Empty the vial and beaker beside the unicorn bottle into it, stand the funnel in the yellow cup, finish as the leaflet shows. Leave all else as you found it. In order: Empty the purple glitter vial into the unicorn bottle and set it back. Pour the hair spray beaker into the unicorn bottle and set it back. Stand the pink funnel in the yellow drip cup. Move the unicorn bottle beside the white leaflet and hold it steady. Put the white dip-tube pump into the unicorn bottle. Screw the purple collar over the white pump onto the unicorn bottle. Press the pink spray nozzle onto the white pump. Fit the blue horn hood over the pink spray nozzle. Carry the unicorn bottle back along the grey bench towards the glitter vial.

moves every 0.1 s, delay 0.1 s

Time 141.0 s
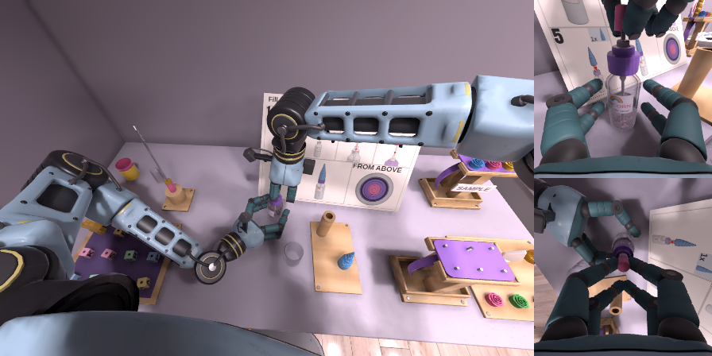C552 R510610319500600499523501597006t518490629i519512630m481506630r481496630e572534280 L505631320567514573574500432052t518534631i519466631m481466631r481534631e410580304 E517552

L500466498507496494500t500496500i500504500m500505500r500495500
L500468498507496494500t500494499i500508499m500508499r500492499
L500475498506497496500t500499500i500501500m500501500r500499500
L500482498504498497500t500493499i500511498m500511498r500489498
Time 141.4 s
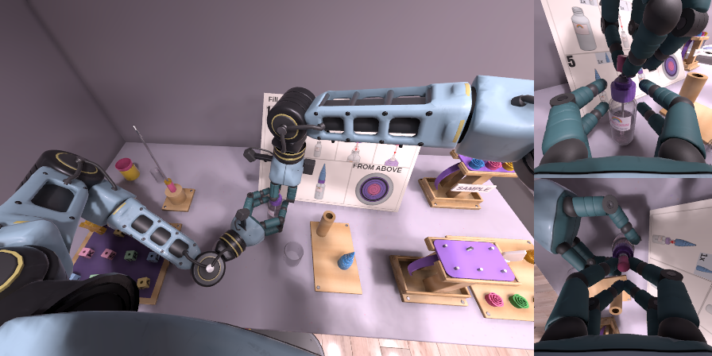C552 R510610319500600499523501597006t518490629i519512630m481506630r481496630e572534280 L505621319565505576576500435039t518528631i519473631m481472631r481528631e408579303 E517552

L501489499t500502501i500497501m500499501r500501501
L501494499m500498501r500502501
Lm500495501r500505501
Lt500495500i500504500m500504500r500496500
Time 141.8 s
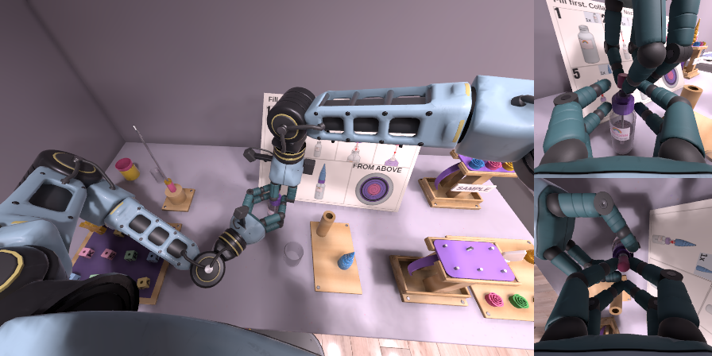C552 R510610319500600499523501597006t518490629i519512630m481506630r481496630e572534280 L505616319563501577577500437034t518526631i519475631m481475631r481525631e408579303 E517552

Li500505500
Li500505500
Lt500495500i500505500m500505500r500495500
Lt500495500i500505500m500500499r500501500
